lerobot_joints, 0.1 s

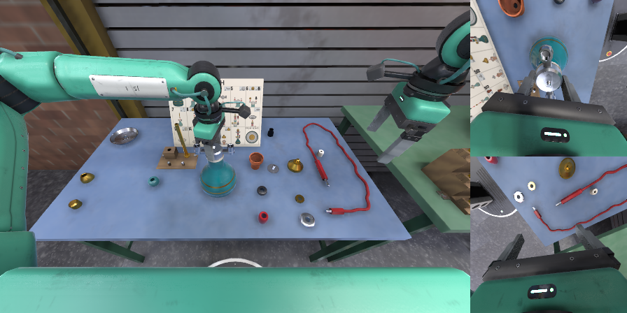R joints 121 73 -95 123 -68 105 -17, 420 -356 280, 0 1 -100, 94 -34 0, 110. L joints 109 29 -98 114 -75 84 -22, 480 64 188, 0 0 -100, -97 26 0, 53. Torso joints 475. Base. Head 0 48. Camera 133 -1 544, 67 0 -75, 0 -100 0
{"right_j1.pos": 121.2, "right_j2.pos": 73.2, "right_j3.pos": -94.8, "right_j4.pos": 123.3, "right_j5.pos": -68.2, "right_j6.pos": 105.4, "right_j7.pos": -17.1, "right_grip.pos": 100, "left_j1.pos": 109.0, "left_j2.pos": 29.5, "left_j3.pos": -98.3, "left_j4.pos": 114.2, "left_j5.pos": -74.7, "left_j6.pos": 84.2, "left_j7.pos": -22.4, "left_grip.pos": 48, "t1.pos": 474.7, "forward.pos": 0.0, "left.pos": 0.0, "turn_left.pos": 0.0, "pan.pos": 0.0, "tilt.pos": 48.0}

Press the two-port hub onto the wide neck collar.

{"right_j1.pos": 121.2, "right_j2.pos": 73.2, "right_j3.pos": -94.8, "right_j4.pos": 123.3, "right_j5.pos": -68.2, "right_j6.pos": 105.3, "right_j7.pos": -17.1, "right_grip.pos": 100, "left_j1.pos": 109.0, "left_j2.pos": 29.5, "left_j3.pos": -98.2, "left_j4.pos": 114.2, "left_j5.pos": -74.7, "left_j6.pos": 84.3, "left_j7.pos": -22.5, "left_grip.pos": 39, "t1.pos": 474.8, "forward.pos": -0.1, "left.pos": 0.1, "turn_left.pos": 0.0, "pan.pos": 0.0, "tilt.pos": 48.0}
